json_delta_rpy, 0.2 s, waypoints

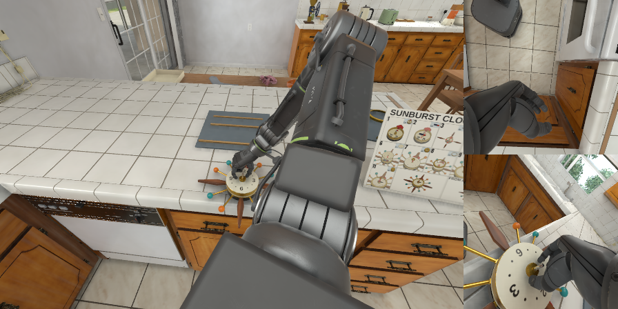R 276 -494 70, 2 -1 -100, 78 62 1, 16, tips 12 19 104, 13 59 105, 5 36 62, -8 33 56, -18 33 50. L 382 714 170, 28 85 -44, 16 41 90, 21, tips 10 -18 104, 17 -47 105, 0 -56 107, -8 -34 51, -18 -31 46. Base. Head -62 43. Camera 91 -73 604, 35 -64 -68, -88 -47 0

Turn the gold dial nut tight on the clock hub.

{"right": {"position": {"x": -2.9, "y": 0.2, "z": -2.3}, "rotation": {"roll": 0.4, "pitch": 1.1, "yaw": 38.0}, "thumb": {"thumb_x": -0.8, "thumb_y": -0.7, "thumb_z": 0.0}, "index": {"index_x": -0.1, "index_y": -0.2, "index_z": 0.0}, "middle": {"middle_x": -0.1, "middle_y": -0.3, "middle_z": -0.7}, "ring": {"ring_x": 0.0, "ring_y": -0.1, "ring_z": 0.0}, "little": {"little_x": 0.2, "little_y": 0.0, "little_z": 0.1}}, "left": {"position": {"x": -0.1, "y": -0.1, "z": 0.0}, "rotation": {"roll": 0.4, "pitch": 0.0, "yaw": 0.0}, "thumb": {"thumb_x": 0.8, "thumb_y": -0.2, "thumb_z": -0.2}, "middle": {"middle_x": 0.9, "middle_y": 0.4, "middle_z": 0.1}, "ring": {"ring_x": -0.1, "ring_y": -0.2, "ring_z": 0.4}, "little": {"little_x": -0.1, "little_y": -1.8, "little_z": 0.3}}, "base": {"forward": 0.3, "left": 0.3, "turn_left": 0.1}, "head": {"pan": 0.5, "tilt": 0.0}}
